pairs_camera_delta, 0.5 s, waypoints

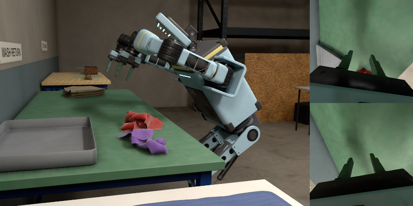R -258 -183 1819, -41 91 1, 85 38 37, 50. L -171 -140 1586, -41 91 2, 85 37 37, 51. Base. Camera 339, 1 -99 -17

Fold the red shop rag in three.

R: position x=+0 y=+1 z=+0 rotation rx=+0.0 ry=+0.0 rz=+0.1 | L: position x=-1 y=+1 z=+0 rotation rx=+0.1 ry=+0.0 rz=+0.3 | base forward=+2 left=+60 turn_left=-0.7
